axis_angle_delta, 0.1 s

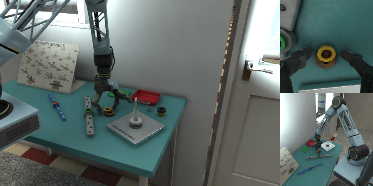R 599 -23 30, 3 0 -100, 94 -33 3, 62, tips 0 -44 176, 30 122 159, 0 41 178, -30 124 157. Camera -197 -794 669, 73 52 -45, 58 -81 1

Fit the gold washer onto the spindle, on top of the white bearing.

position: 0.0 0.0 -0.2; rotation: -0.57 -0.70 -0.43 0.1; gripper: 6.1; thumb: 0.0 0.2 0.0; index: 0.0 0.3 -0.3; middle: 0.0 -0.1 0.0; ring: 0.0 0.0 0.0
